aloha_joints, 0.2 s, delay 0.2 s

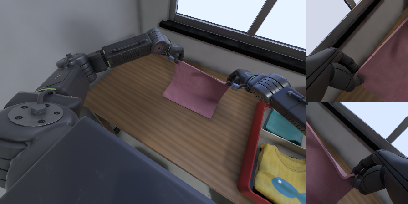R joints 68 33 -80 91 38 -44 54, 629 -42 155, 20 22 -95, 91 33 26, 0, tips 13 36 103, 19 48 105, 3 48 106, -11 41 102, -24 43 92. L joints 53 48 -56 92 54 -48 19, 631 216 156, 18 -10 -98, -92 34 -20, 0, tips 13 -36 103, 18 -48 105, 3 -46 104, -11 -43 102, -23 -45 92. Torso joints 716. Base. Head 32 57. Camera 115 38 613, 46 29 -84, 53 -85 0
[0.927, 0.844, -0.974, 1.599, 0.938, -0.832, 0.340, 0.00, 0.013, -0.036, 0.103, 0.018, -0.048, 0.105, 0.003, -0.046, 0.104, -0.011, -0.043, 0.102, -0.023, -0.045, 0.092, 1.182, 0.574, -1.394, 1.588, 0.656, -0.766, 0.938, 0.00, 0.013, 0.036, 0.103, 0.019, 0.048, 0.105, 0.003, 0.048, 0.106, -0.011, 0.041, 0.102, -0.024, 0.043, 0.092, 0.716, 0.000, 0.000, 0.000, 0.560, 0.996]

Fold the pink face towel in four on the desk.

[0.926, 0.832, -0.976, 1.579, 0.928, -0.820, 0.335, 0.00, 0.015, -0.055, 0.094, 0.017, -0.036, 0.101, 0.004, -0.042, 0.103, -0.011, -0.043, 0.102, -0.023, -0.045, 0.092, 1.174, 0.565, -1.393, 1.569, 0.640, -0.754, 0.938, 0.00, 0.015, 0.053, 0.094, 0.017, 0.035, 0.100, 0.004, 0.041, 0.102, -0.011, 0.041, 0.102, -0.024, 0.043, 0.092, 0.716, 0.000, 0.000, 0.000, 0.560, 0.996]
